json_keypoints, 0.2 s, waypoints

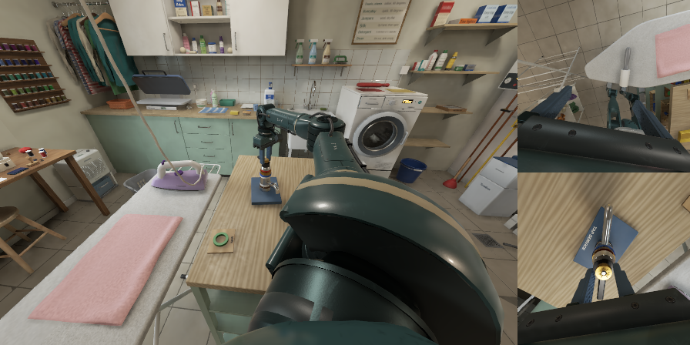R 412 -677 185, 0 0 -100, 20 98 0, 33. L 436 321 427, 0 0 -100, 0 -100 0, 110. Base. Head -58 33. Camera 76 -76 566, 44 -71 -55, -85 -53 0
{"right": {"points": [411.7, -676.2, 304.7, 406.7, -702.8, 184.7, 417.3, -650.6, 184.6]}, "left": {"points": [436.0, 321.4, 547.2, 436.0, 256.4, 427.2, 435.9, 386.4, 427.2]}, "base": [0.0, 0.0, 0.000], "head": [-1.017, 0.580]}

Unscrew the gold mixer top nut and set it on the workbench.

{"right": {"points": [409.2, -675.6, 319.6, 404.6, -701.9, 199.6, 415.2, -649.7, 199.6]}, "left": {"points": [435.9, 321.4, 546.7, 435.9, 256.4, 426.6, 435.8, 386.4, 426.7]}, "base": [0.0, 0.0, -0.001], "head": [-1.011, 0.579]}
